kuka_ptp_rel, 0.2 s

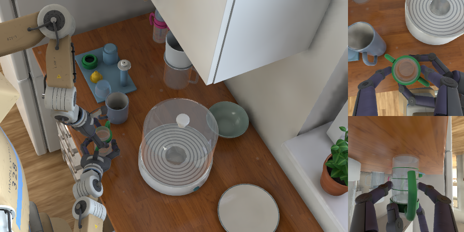R joints 36 15 -78 94 -4 -23 -50, 403 117 63, 43 82 -38, -89 46 0, 52, tips 0 -37 146, 0 32 146. L joints 107 2 -121 121 -68 -25 -63, 404 119 98, 46 0 -89, 0 -100 0, 59, tips 0 38 146, 0 -37 146. Torso joints 618. Base. Camera 181 -718 1537, 27 48 -83, 93 -37 9

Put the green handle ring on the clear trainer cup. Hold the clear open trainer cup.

R: PTP_REL {A1 -0.02, A2 0.02, A3 -0.02, A4 0.06, A5 0.04, A6 -0.04, A7 -0.03}
R: GRIP(37.2)
L: PTP_REL {A1 1.94, A2 0.35, A3 1.29, A4 1.90, A5 -0.99, A6 1.61, A7 1.44}
L: GRIP(70.8)
L: SET_thumb({thumb_x 0.0, thumb_y 5.7, thumb_z 0.0})
L: SET_index({index_x 0.0, index_y -5.9, index_z 0.0})
